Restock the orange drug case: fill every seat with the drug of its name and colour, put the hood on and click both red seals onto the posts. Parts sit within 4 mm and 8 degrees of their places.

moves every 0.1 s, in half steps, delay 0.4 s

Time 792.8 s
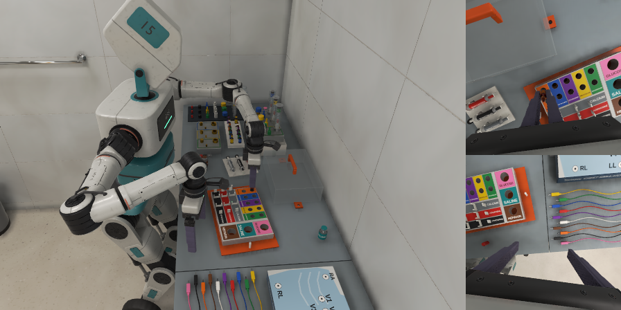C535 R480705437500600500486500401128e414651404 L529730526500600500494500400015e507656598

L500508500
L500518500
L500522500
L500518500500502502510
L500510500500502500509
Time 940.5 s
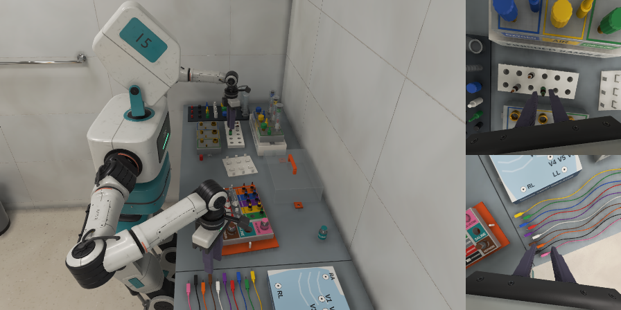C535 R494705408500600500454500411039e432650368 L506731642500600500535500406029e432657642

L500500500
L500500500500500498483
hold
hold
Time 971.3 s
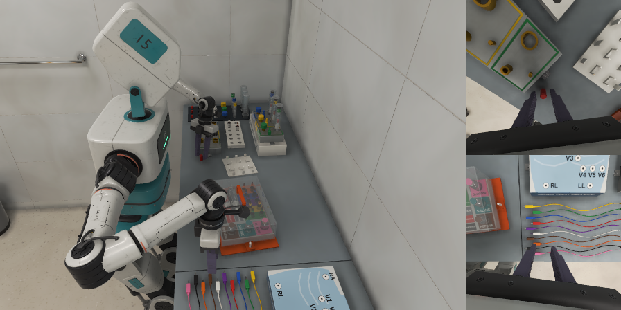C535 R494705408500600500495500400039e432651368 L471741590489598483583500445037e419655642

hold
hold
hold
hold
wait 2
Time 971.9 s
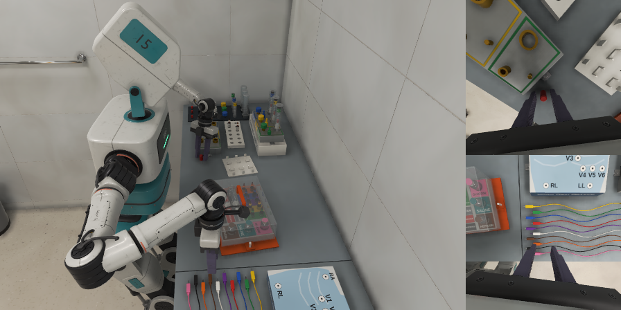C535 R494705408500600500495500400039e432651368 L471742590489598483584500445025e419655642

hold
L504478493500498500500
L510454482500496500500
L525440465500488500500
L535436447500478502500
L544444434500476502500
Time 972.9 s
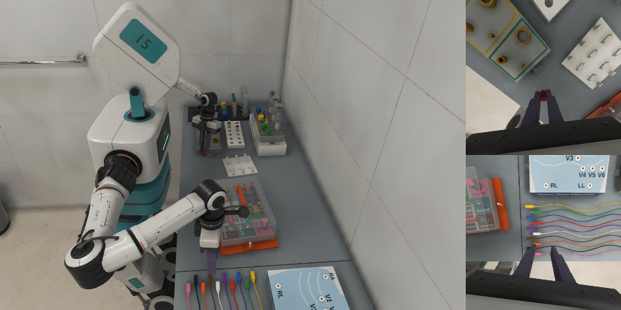C535 R494705408500600500495500400039e432651368 L477728580491598482590500456016e430657642

L553484424498466500500e594498469
L554486420498466500500e596496459
L554488418500466498500e593494452
L556488419500466498500
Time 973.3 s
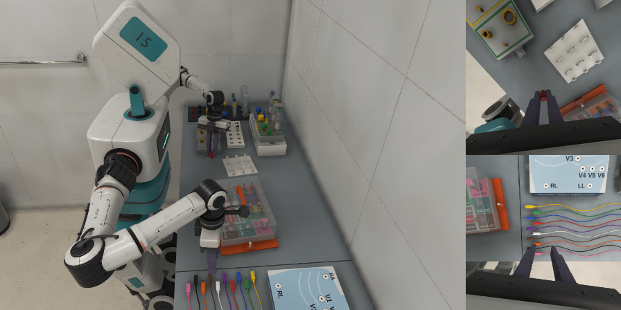C535 R494705408500600500495500400039e431650368 L487722564495598480597501476016e451657638

L554490420498466500500
L544504436498472500500
L530524458499480498500
L518542477499490498500
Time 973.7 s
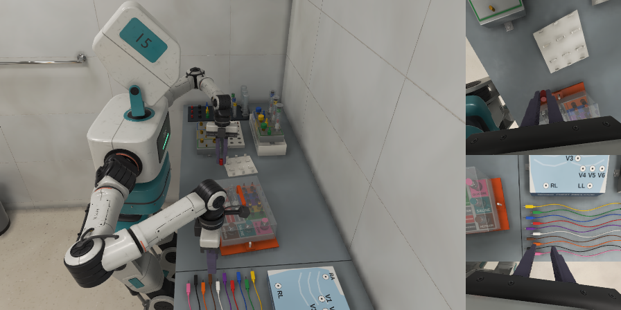C535 R494705408500600500495500400039e431650368 L501719544500598480600501505016e472656627

L509550490
L503550497
L500542500
L498526501
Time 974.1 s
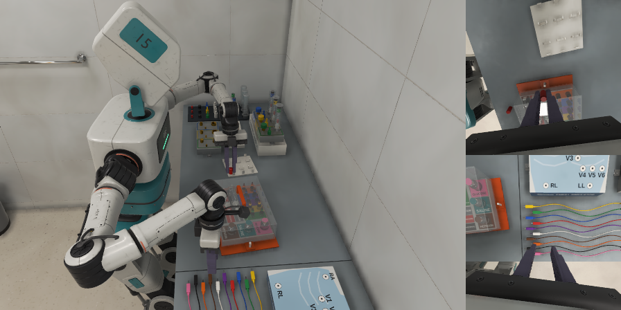C535 R494705408500600500495500400039e431650368 L508723534504598480598500520016e482658619

hold
L500500500
hold
L500500500
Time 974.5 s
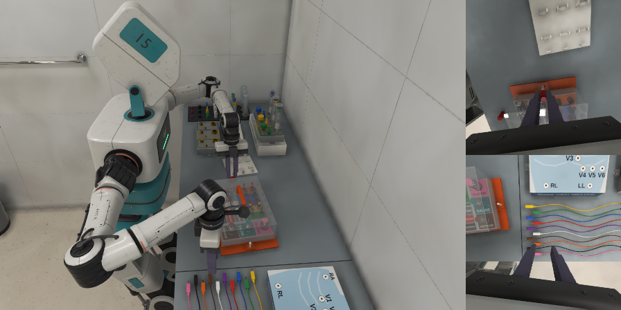C535 R494705408500600500495500400039e431650368 L508732533504598479598500520016e482662618

L500512500
L500522500
L500518498
hold
hold
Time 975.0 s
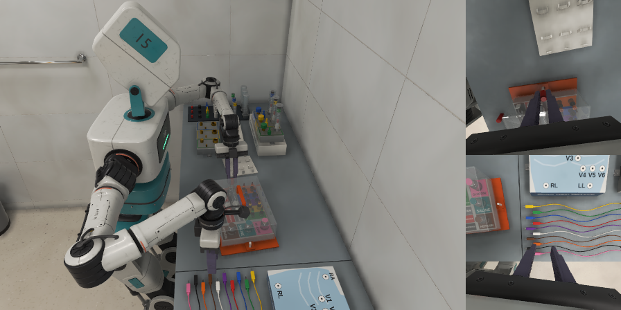C535 R494705408500600500495500400039e431650368 L508733533504598480598500520016e482663618

hold
hold
L500510500e503494497
L500522502e500502498
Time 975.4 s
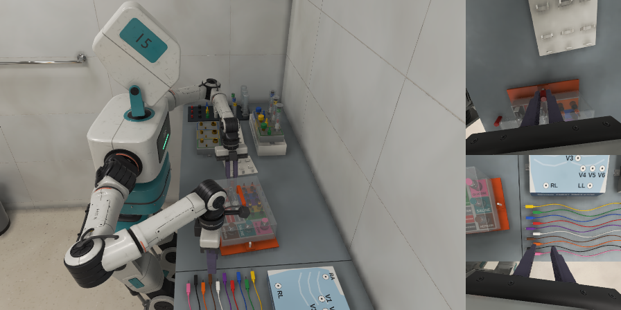C535 R494705408500600500495500400039e431650368 L508735533504598480598500520016e482664618

L500522502
L500520500
L500522500
L500526500
L500528502
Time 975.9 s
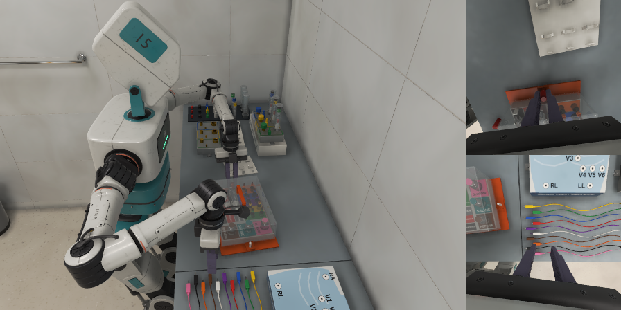C535 R494705408500600500495500400039e431650368 L508738533504598479598500520016e482664618

hold
L500526502
hold
L500524502
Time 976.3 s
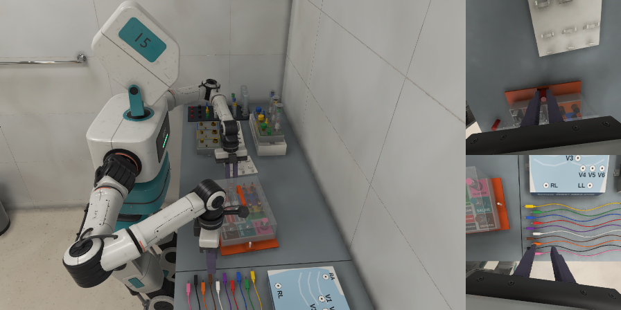C535 R494705408501600500495500400039e431650368 L508739533505598479598500520016e482665618

L500512502
L500498502
L500496502
hold
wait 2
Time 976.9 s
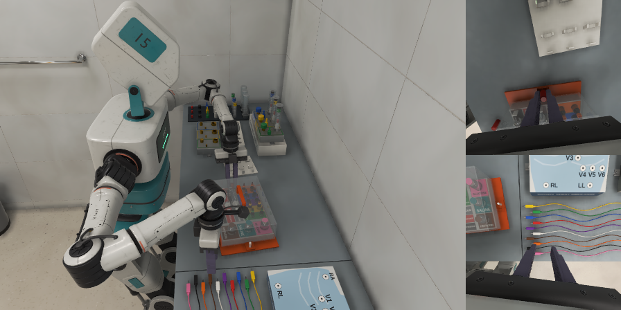C535 R494705408500600500495500400039e431650367 L508739533504598479598500520016e482665618

L500498500502500500512
hold
hold
hold
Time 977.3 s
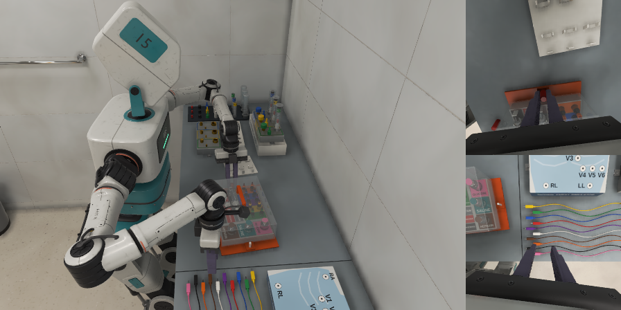C535 R494705408500600500495500400039e431650368 L508739533504598479598500520016e482665618

hold
hold
L500502500
hold
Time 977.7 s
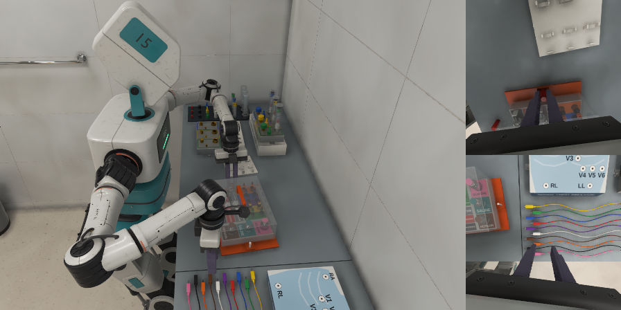C535 R494705408500600500495500400039e431650368 L508738533504598480598500520028e482665618

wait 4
L498500501
hold
hold
L500502500
hold
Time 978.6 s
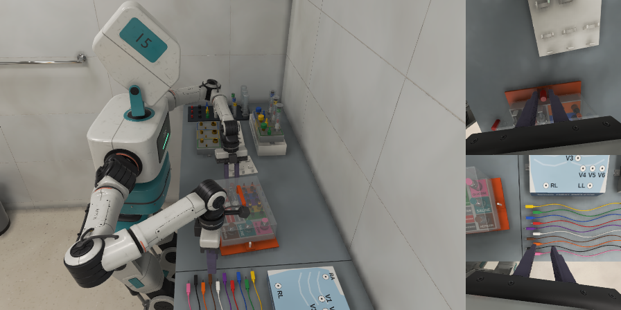C535 R494705408500600500495500400039e431650368 L508739533504598480598500520028e482665618

R500498502500500500497 L500496500
R496488518500504500500 L500472500
R491480537500508500500 L500446502
R485496564500516500500 L500422508
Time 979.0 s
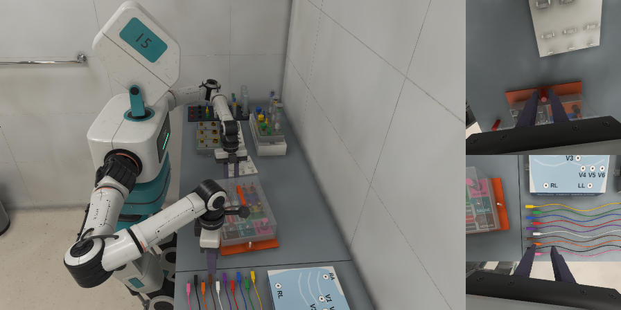C535 R494705408500600500495500400039e431650368 L508739533504598480598500520028e482665618

R479518588502522500500 L497412520
R477530597502524500500 L492426552504500501500
R476532601502524500500 L489450584510502502500
R476532601502524500500e570452535 L485468599512504503500e437478549
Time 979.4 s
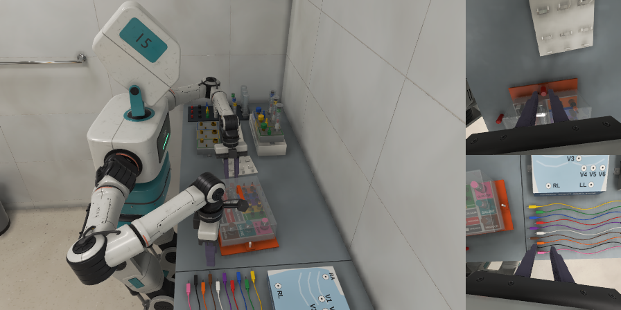C535 R492703418501600500486500401036e435646368 L508725535504598480598500520028e481660619

R477532599502524500500 L484476603510502502500
R477532599502524500500 L484478605510502502500
R477532599502524500500 L486478605511504505500
R479532600502524500500e590462581 L488478606512504503500
